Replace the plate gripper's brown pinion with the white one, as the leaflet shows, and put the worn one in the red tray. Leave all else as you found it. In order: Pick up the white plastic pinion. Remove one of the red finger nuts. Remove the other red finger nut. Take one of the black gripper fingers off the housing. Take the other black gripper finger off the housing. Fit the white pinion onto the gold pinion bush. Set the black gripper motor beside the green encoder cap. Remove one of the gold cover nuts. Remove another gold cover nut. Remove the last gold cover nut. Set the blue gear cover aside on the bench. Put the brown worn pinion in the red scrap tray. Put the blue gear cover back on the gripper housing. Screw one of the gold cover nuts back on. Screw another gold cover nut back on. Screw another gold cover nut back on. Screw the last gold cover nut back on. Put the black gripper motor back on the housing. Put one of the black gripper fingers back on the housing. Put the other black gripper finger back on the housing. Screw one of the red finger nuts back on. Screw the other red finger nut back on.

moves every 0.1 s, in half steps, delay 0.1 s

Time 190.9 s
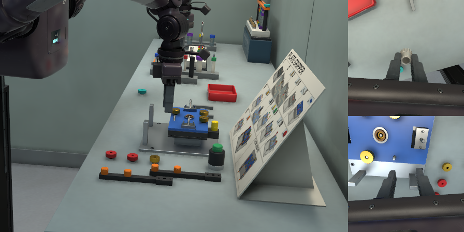C518 R503603583500600499511500401036e456512530 L509586683500600500452500412017e452508729

R519520568502494498500
R513532545
R504534520500496500500
R500530504
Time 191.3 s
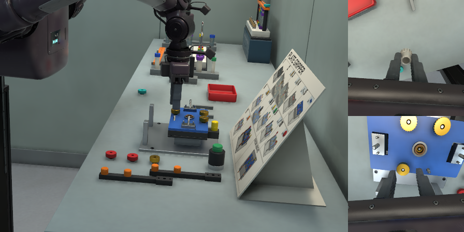C518 R508607599500600500515500401036e463515543 L509586683500600500452500412017e451508729

R498518498
hold
hold
hold
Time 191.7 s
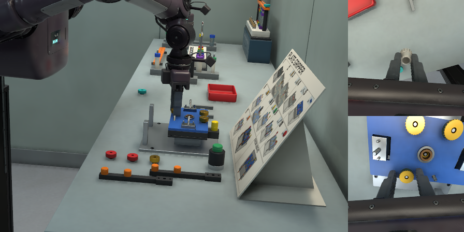C518 R508612600500600500516500401036e465517544 L509586683500600500452500412017e451508729

hold
hold
R496498496
hold
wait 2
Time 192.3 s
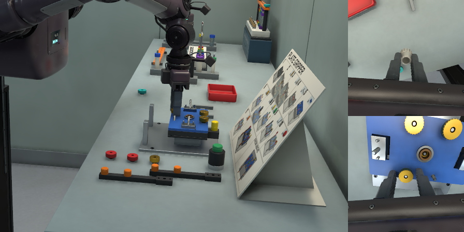C518 R508611600500600500516500401036e464517544 L509586683500600500452500412017e451508729

R498500498500500500464
hold
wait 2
R496498498
hold
